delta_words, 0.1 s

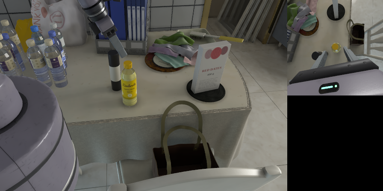R -89 403 718, 36 92 16, 40 0 -92, 66. Camera 1450, 0 66 75, 100 0 0

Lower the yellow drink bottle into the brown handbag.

R left 4 down 1 near 1 tipleft 1
